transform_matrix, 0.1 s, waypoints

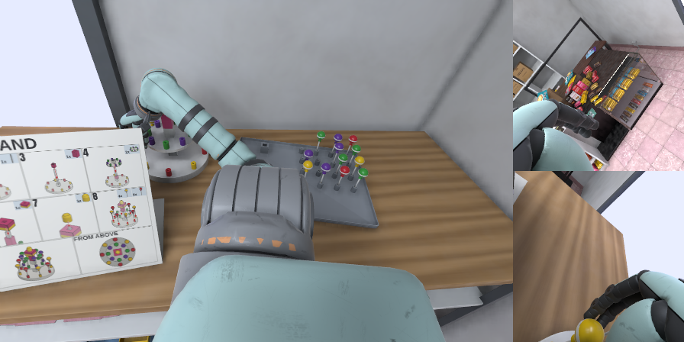R 372 -598 118, 0 -3 -100, 97 -24 1, 21, tips 13 22 104, 20 54 105, 6 56 105. L 416 292 456, 1 0 -100, -100 0 -1, 81, tips 13 10 103, 18 -89 104, 3 -90 105. Base. Head -85 44. Camera 44 -83 564, 1 -72 -69, -99 -9 9
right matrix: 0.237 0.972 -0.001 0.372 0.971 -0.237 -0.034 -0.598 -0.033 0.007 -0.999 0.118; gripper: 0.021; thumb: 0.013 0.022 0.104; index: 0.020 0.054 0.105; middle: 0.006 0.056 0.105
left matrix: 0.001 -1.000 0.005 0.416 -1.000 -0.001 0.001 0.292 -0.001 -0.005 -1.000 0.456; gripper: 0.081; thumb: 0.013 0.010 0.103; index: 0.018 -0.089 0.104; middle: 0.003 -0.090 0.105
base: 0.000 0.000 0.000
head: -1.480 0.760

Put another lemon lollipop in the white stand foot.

right matrix: 0.244 0.970 -0.003 0.372 0.969 -0.244 -0.031 -0.598 -0.031 0.005 -1.000 0.111; gripper: 0.006; thumb: 0.014 0.030 0.102; index: 0.019 0.050 0.104; middle: 0.005 0.051 0.104
left matrix: 0.001 -1.000 -0.001 0.416 -1.000 -0.001 -0.001 0.292 0.001 0.001 -1.000 0.456
head: -1.472 0.758
